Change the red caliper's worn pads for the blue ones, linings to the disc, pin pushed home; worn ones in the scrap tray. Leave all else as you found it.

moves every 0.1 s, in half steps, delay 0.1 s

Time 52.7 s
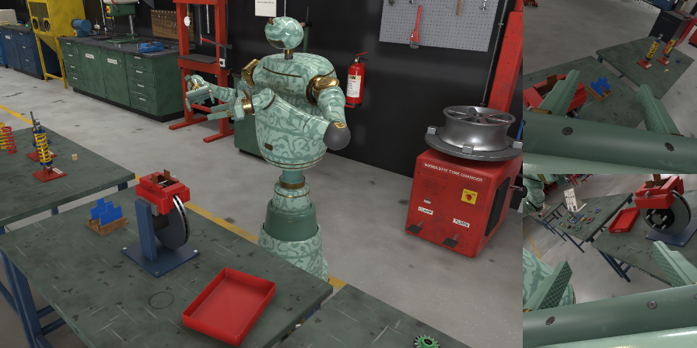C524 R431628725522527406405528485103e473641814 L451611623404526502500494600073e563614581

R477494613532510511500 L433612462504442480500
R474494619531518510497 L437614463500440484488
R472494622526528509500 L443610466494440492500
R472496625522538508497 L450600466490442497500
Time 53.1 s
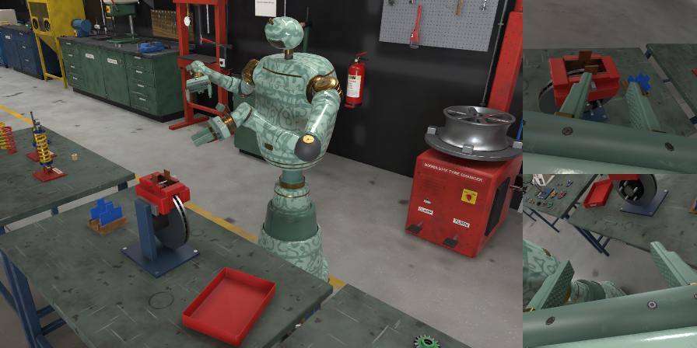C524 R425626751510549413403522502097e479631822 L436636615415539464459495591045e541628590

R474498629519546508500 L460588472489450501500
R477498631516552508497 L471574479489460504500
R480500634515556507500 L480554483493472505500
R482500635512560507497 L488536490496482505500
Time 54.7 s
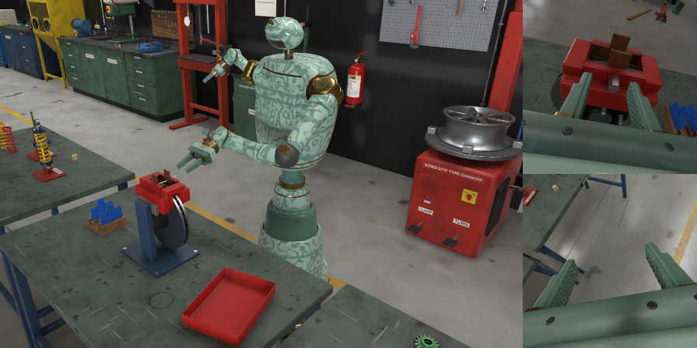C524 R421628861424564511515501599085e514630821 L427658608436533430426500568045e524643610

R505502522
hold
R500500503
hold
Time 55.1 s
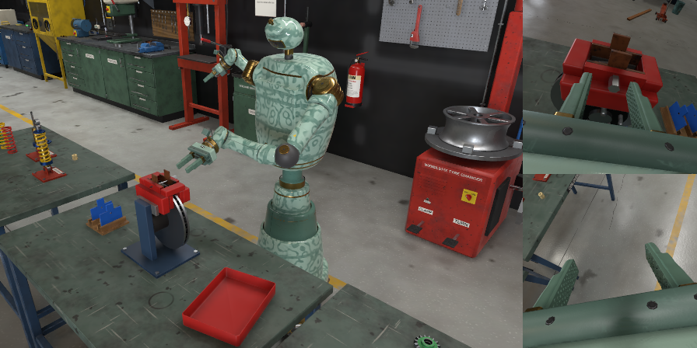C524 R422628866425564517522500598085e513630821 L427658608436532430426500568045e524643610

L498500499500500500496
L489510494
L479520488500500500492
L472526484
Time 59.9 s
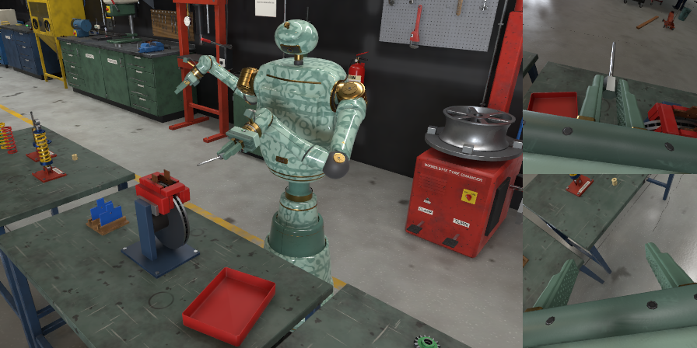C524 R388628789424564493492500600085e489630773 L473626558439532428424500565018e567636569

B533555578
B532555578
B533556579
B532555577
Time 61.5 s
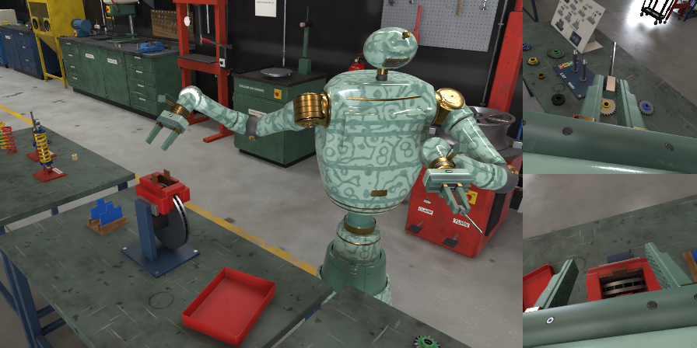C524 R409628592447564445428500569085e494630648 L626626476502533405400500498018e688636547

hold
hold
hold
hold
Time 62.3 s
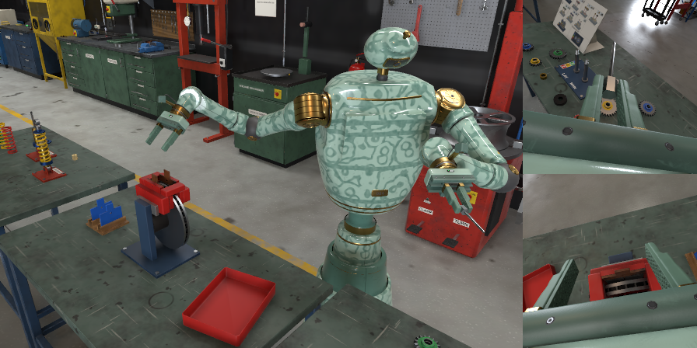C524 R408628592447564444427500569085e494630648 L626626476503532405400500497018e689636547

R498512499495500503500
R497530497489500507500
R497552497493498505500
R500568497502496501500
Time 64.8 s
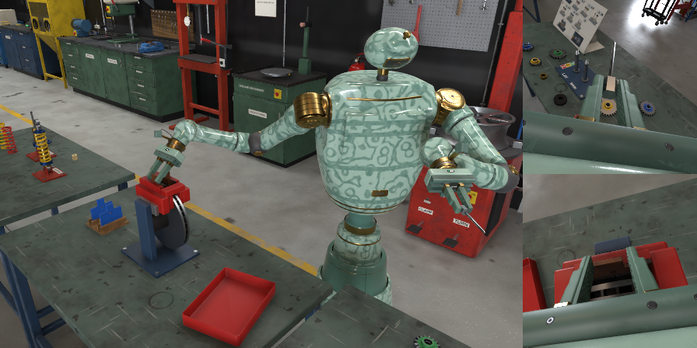C524 R404659590449566445427500568031e498643640 L626626476503532405400500497018e689636547

R500498500499500502490
R500498500500500500490
R500498500500500500490
hold
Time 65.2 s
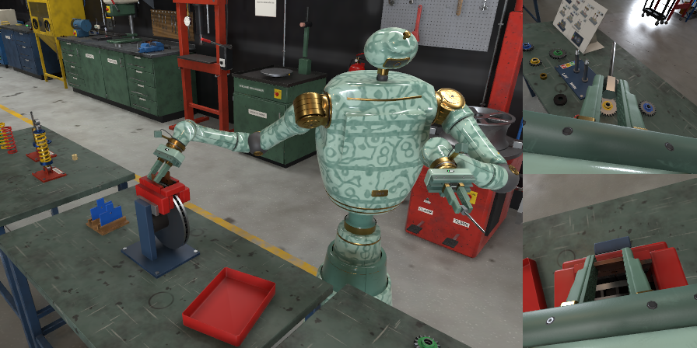C524 R403659590449566445427500568032e498643640 L626626476503532405400500497018e689636547

hold
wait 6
R502472501
R502446501
R502430501e482472509
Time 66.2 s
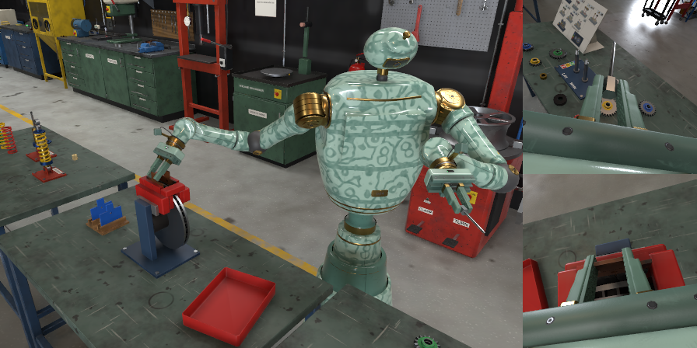C524 R403656590449566445427500568032e497642641 L626626476503532405400500497018e689636547

R502422501
R503422500
R505424497497502497500
R514430483486508483500
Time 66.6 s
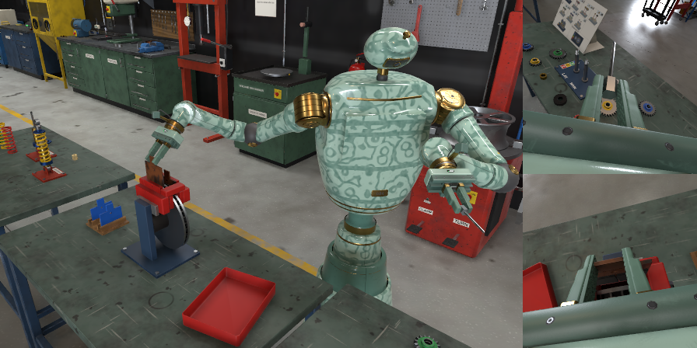C524 R404640590449566445427501568032e493634643 L626626476503532405400500497018e689636547

R527442468476512467500
R542468449474514453500e475490480
R553496440479514444500
R562520432487512440500
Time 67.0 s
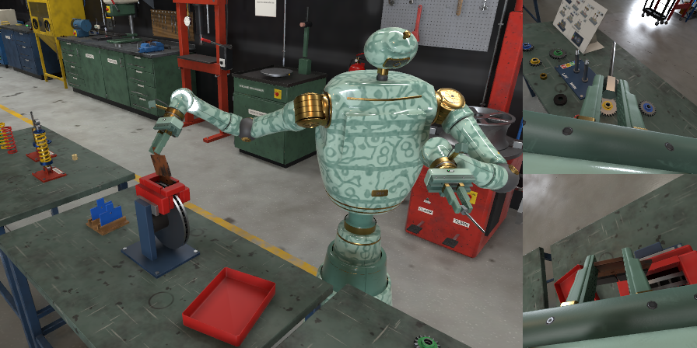C524 R411630581463569438438532572032e488629642 L626626476503532405400500497018e689636547

R568538427496510439500
R570554428506510443500
R569566430515508447500
R568574434520506454500
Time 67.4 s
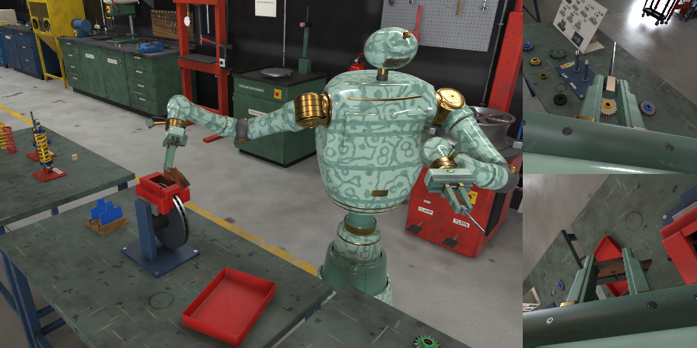C524 R425640565490579440464554576032e483628636 L626626476503533405400500497018e689636547

R568580437523506459500e482512459
R563584443524506465500
R562586447523508469500
R561588452524510474500
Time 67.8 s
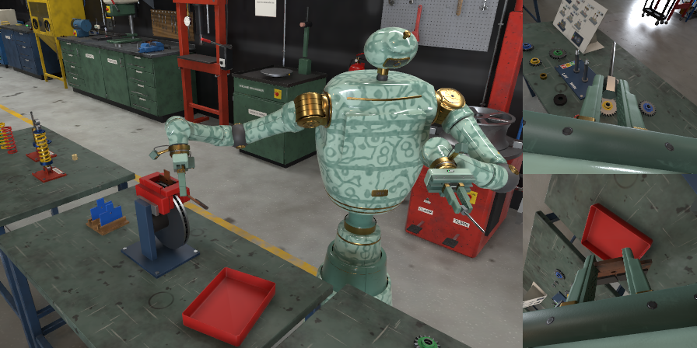C524 R439659551512588454483547587032e480631628 L626626476503533405400500497018e689636547

R560590456523510475500
R557594462522512477500
R556596466521516478500e510540459
R557598469519522477500
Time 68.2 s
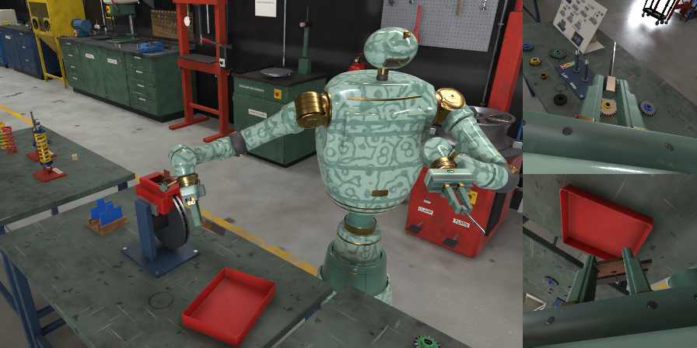C524 R452680542524592469499532595032e479636619 L626626476503533405400500497018e689636547

R557600472519528477500
R555598478521532478500
R553600479521534478500
R547588484518532481500e525536469
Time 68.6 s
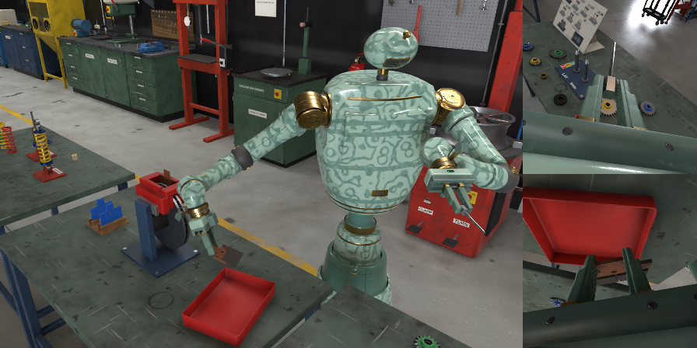C524 R464702536533591477525515596032e483646611 L626626476503533405400500497018e689636547

R540574489517530486500e518524476
R529554493513522490500e510512482
R519534495508514494500e506508487
R510516498e504504493
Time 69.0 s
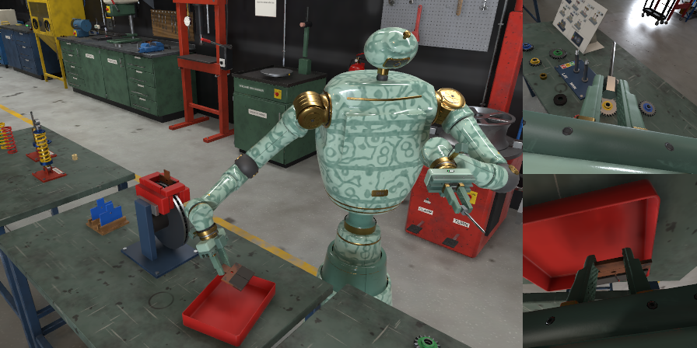C524 R472717533537591481543501590032e487652605 L626626476503532405400500497018e689636547

hold
R502496501500500497500
hold
R502500501
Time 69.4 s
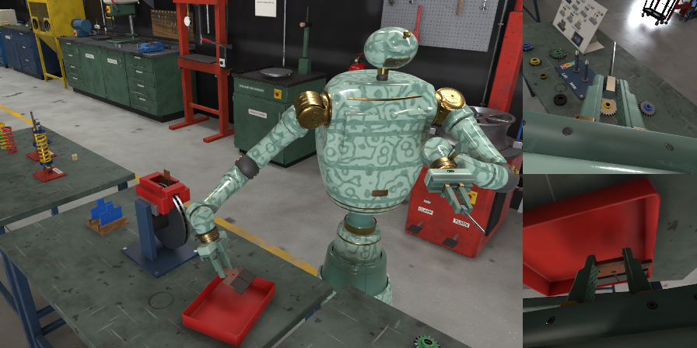C524 R473718533538591481545499589032e488652604 L626626476503532405400500497018e689636547

R500516500
R500534500
R500544500
R500544500
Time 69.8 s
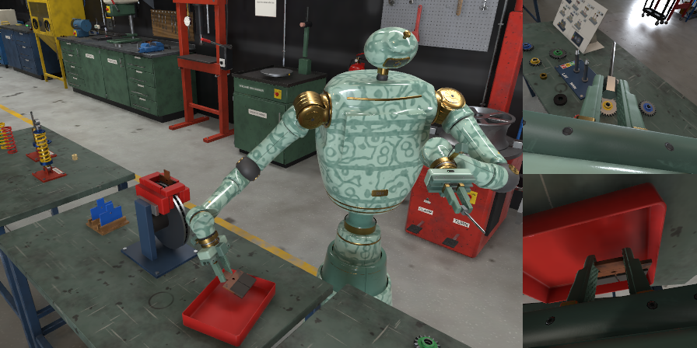C524 R473724533538591482545499589032e489653602 L626626476503533405400500497018e689636547

R500536500
R502530501499500502518
R502514501
hold
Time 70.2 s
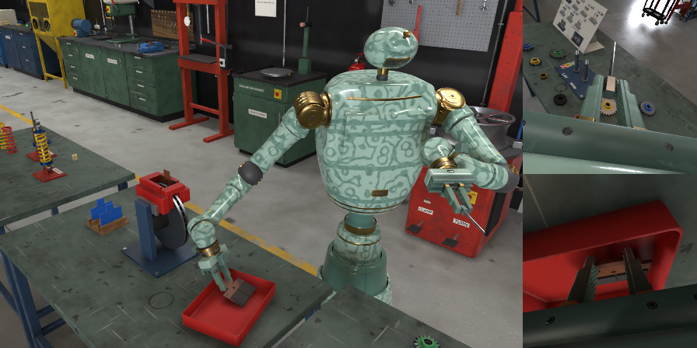C524 R473732533537591481545500589046e491656598 L626626476503533405400500497018e689636547

R499498502
R499500502
hold
hold
R502474501
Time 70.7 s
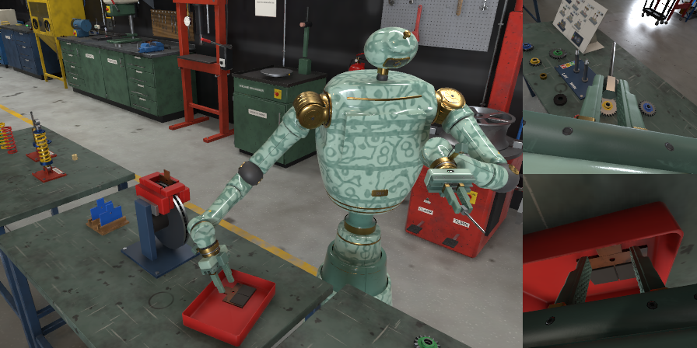C524 R473732533537591481545500589050e491656598 L626626476503532405400500497018e689636547

R500446500498498499504
R497424503492490501500e482482534
R495408506485480503505
R485396511474468507500
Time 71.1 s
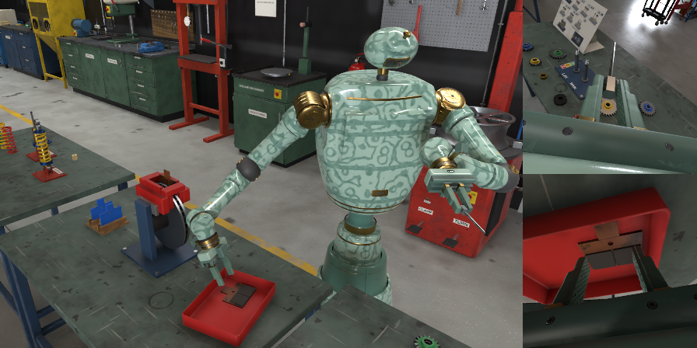C524 R472722533538590480542503591054e489653603 L626626476503532405400500497018e689636547

R476386516464458512505
R468386523460456517500e482460560
R463386529459456521504e490462559
R456390534459458528500
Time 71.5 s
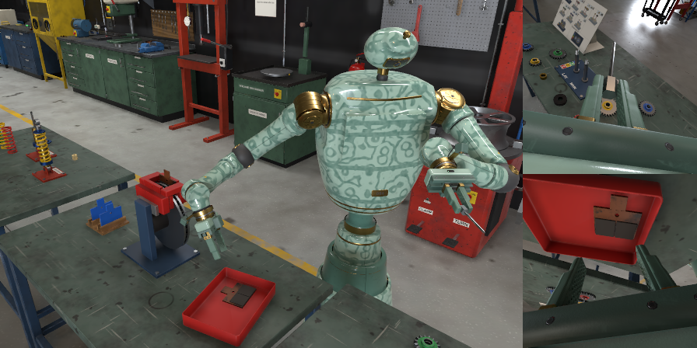C524 R467698537537588469515528595064e484644616 L626626476503532405400500497018e689636547

R453394539459460534505
R450400542461464538500
R447400545461466543504
R446408549465468549500
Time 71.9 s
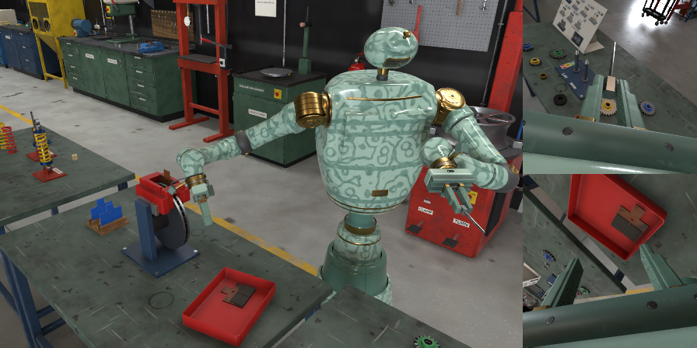C524 R457675545527584452478554581073e484636629 L626626476502532405400500497018e689636547

R444414555467472553504e530490551
R444422558471478557500e536496548
R442426564476480561503e540500546
R439436571482484566500e542502543
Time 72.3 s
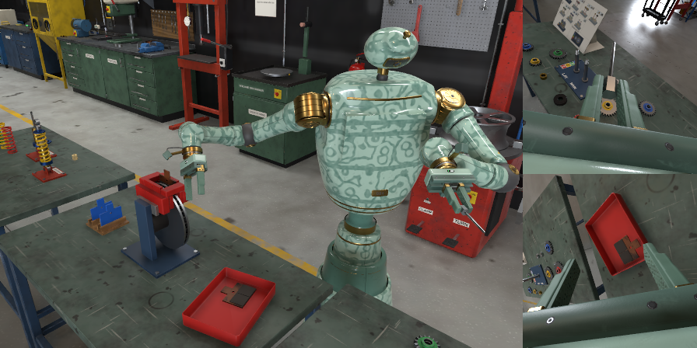C524 R445656556507577436440554559081e490633641 L626626476503532405400500497018e689636547

R438446578488490565500
R436458590495498563500
R435474597500504557500
R439494602506512544500
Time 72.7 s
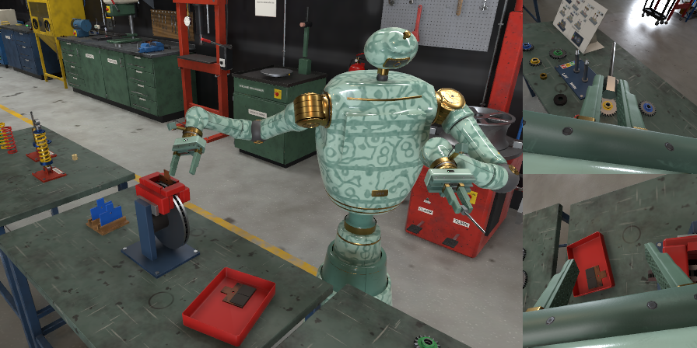C524 R432644573477567429416524549084e499633650 L626626476503532405400500497018e689636547

R444512602508520528500
R455526592509524515500e532512511
R466530578506524505500e525512505
R477526559506520499500e516508503
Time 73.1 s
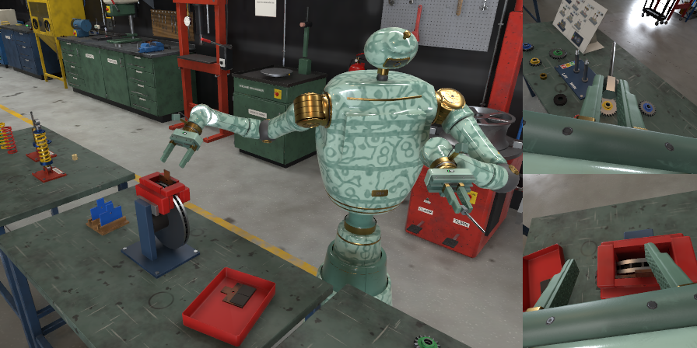C524 R420645594454563437420501560084e508635654 L626626476502532405400500497018e689636547

R484518541504514498500e507502504
R492510519
hold
hold
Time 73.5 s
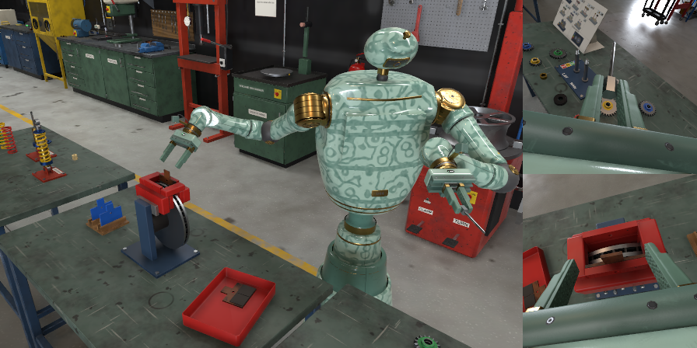C524 R416649604448565444427500568084e510636655 L626626476503533405400500497018e689636547

hold
R495512493500500500487
R489526488500500500472
R486532486499502502500
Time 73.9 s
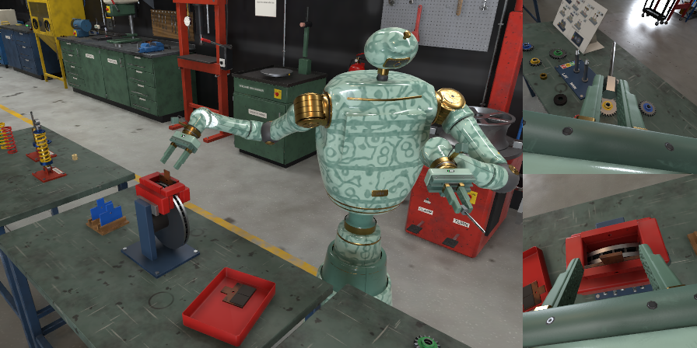C524 R416651603448565444427500568058e510637654 L626626476503532405400500497018e689636547

R487532484499502502490
R490528487
R492522491
R495512496
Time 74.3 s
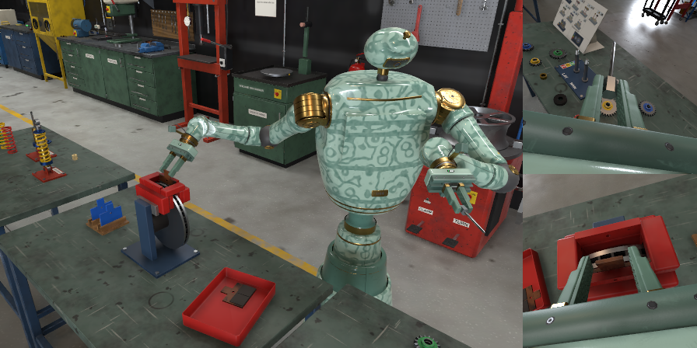C524 R413658600447564444427500568046e509640651 L626626476503532405400500497018e689636547

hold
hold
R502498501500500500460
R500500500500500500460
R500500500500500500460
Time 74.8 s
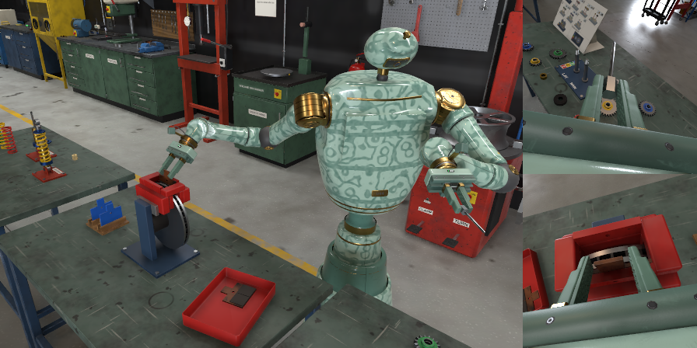C524 R413659599447564444427500568042e509641651 L626626476503532405400500497018e689636547

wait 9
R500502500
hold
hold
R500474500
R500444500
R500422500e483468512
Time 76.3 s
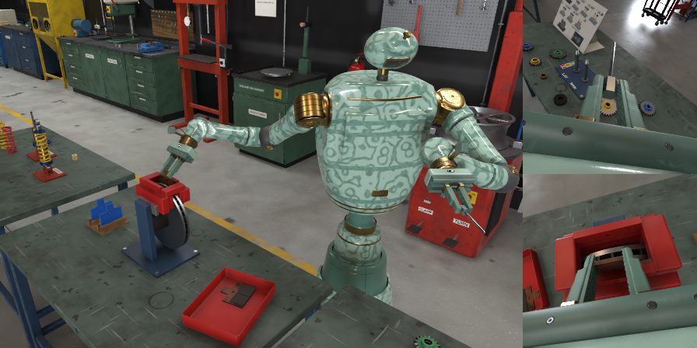C524 R413658599447564444427500569032e508640651 L626626476503532405400500497018e689636547

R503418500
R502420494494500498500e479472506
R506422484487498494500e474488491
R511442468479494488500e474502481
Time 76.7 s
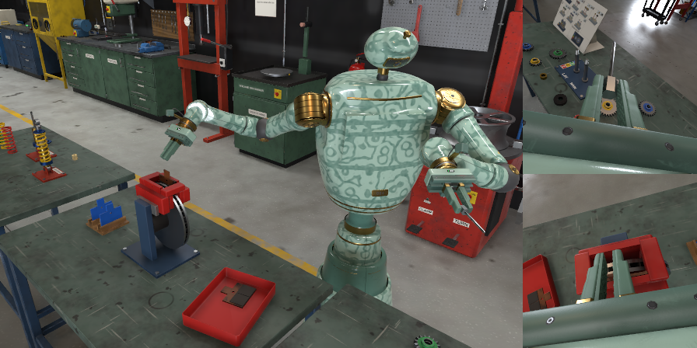C524 R413640599448564443427501569000e504633653 L626626476503532405400500497018e689636547

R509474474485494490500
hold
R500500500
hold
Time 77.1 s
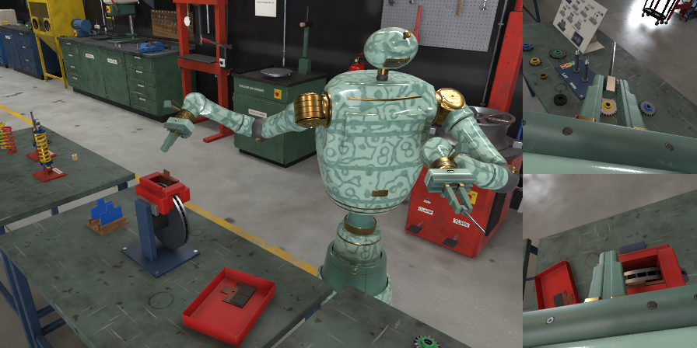C524 R414633594453561436426512566000e500632651 L626626476503532405400500497018e689636547

hold
R504522514503502503540
R507548526509502505540
R508562535512502507540
R508562535512502507540
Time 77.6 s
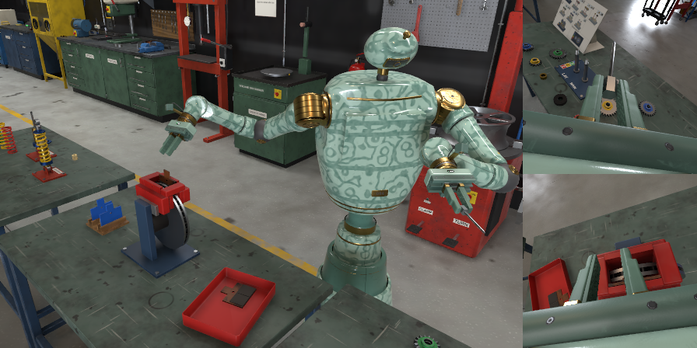C524 R415638597452562438426509567040e504635652 L626626476503533405400500497018e689636547

R507552529509502505533
R506538521507502504500
R503518513
R500504503
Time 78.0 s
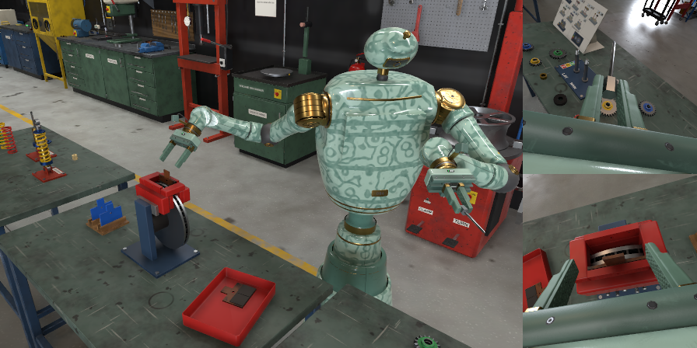C524 R417649603448564443427501568085e510639653 L626626476503532405400500497018e689636547

hold
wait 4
R500498500
hold
hold
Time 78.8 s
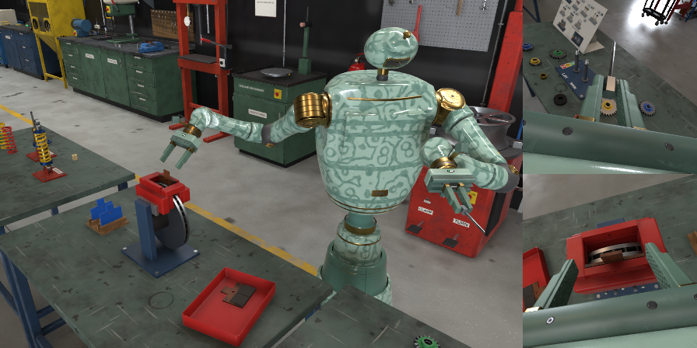C524 R417650604448564444427500568085e510639653 L626626476503532405400500497018e689636547

hold
R495512496500500500486e498512490
R490526490500500500470
R487532484
R486530486500500503490
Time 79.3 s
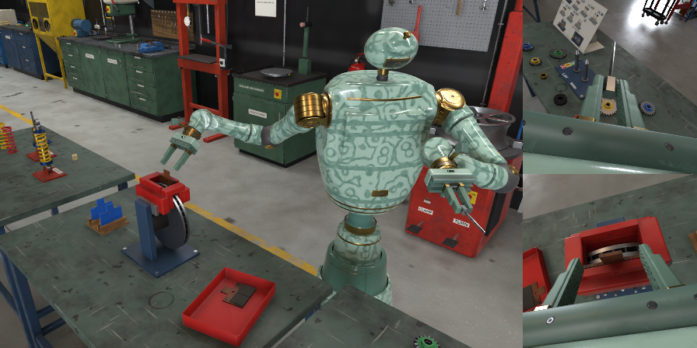C524 R416653603448564444427500568056e510641651 L626626476503532405400500497018e689636547

R489526488
R492520491
R494512495
hold
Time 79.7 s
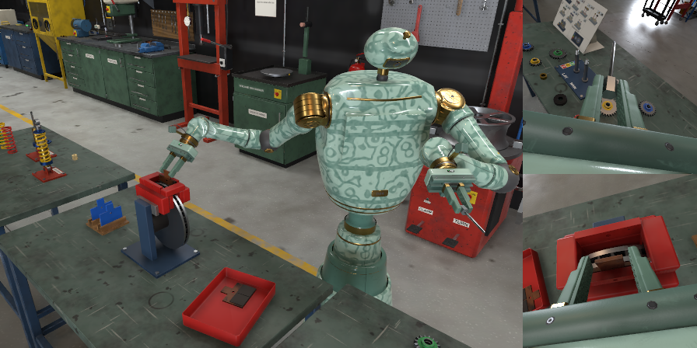C524 R413658600447564444427500568046e509643649 L626626476503532405400500497018e689636547

hold
R502498501500500500460
R502498501500500500460
R500500500500500500462
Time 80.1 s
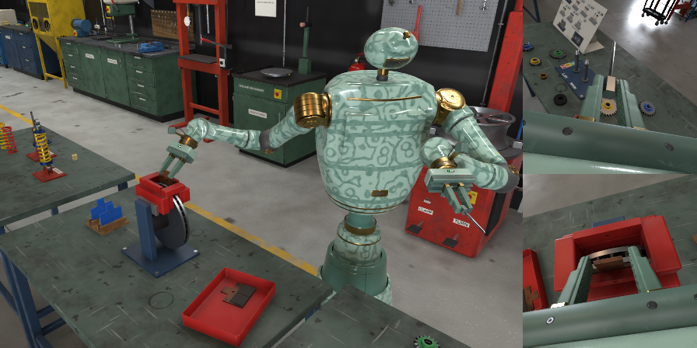C524 R413659599447564444427499568039e509643648 L626626476503532405400500497018e689636547

hold
hold
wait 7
R500472500
R500444500
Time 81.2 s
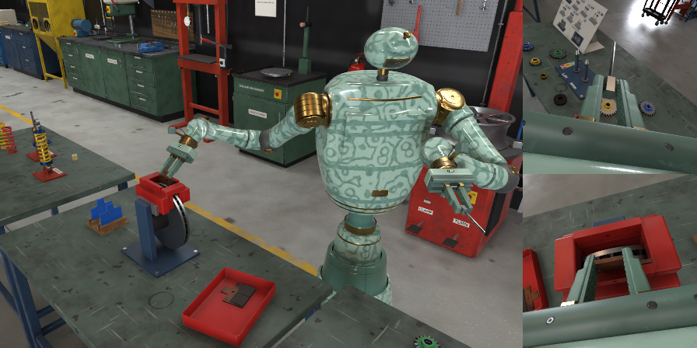C524 R413659600447564444427500568032e509643648 L626626476503532405400500497018e689636547

R500424500500500500500e480468512
R503414500
R504412495494500498500
R507418482487498494500
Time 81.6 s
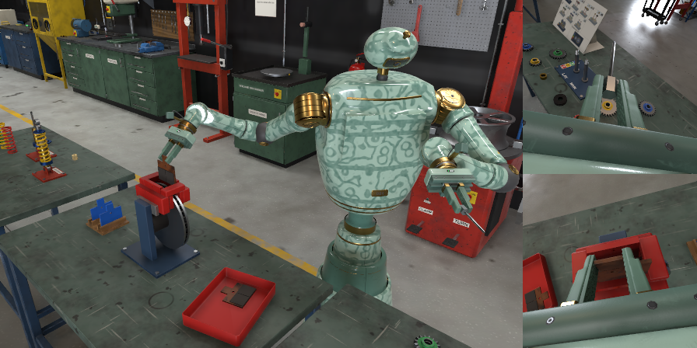C524 R413642599448564444427500568032e505636651 L626626476503532405400500497018e689636547

R521434447473490480500
R536452410464482465500e456496469
R546484388471476453500e446496458
R552514377486472447500e441490452
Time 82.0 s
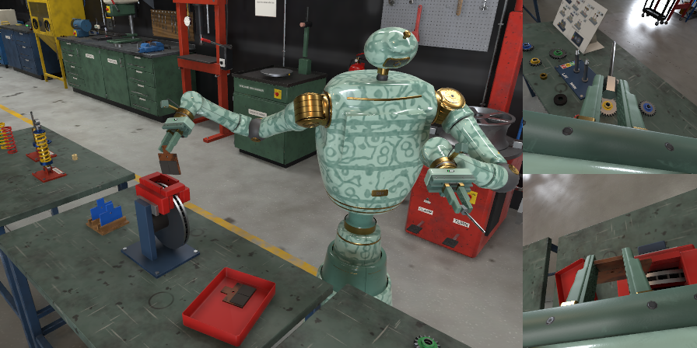C524 R418630585467559427424529558032e497632649 L626626476503532405400500497018e689636547

R555532380501472449500e441484449
R559542385510472451500e442480444
R559550391517474454500e443480437
R557554394522476458500
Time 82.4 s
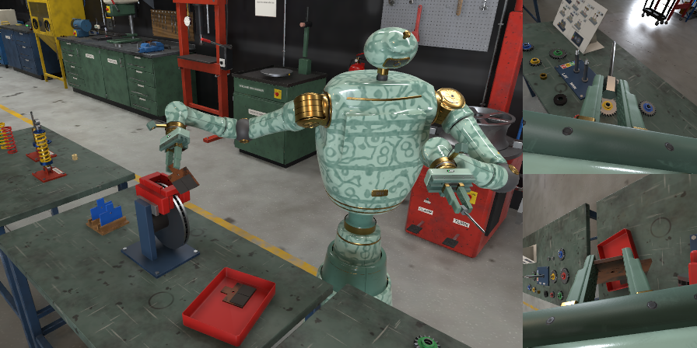C524 R430638559507566425430557543032e484628638 L626626476503532405400500497018e689636547

R556558398526480465500
R556558404530484470500
R557560409529488475500
R553560417528492479500
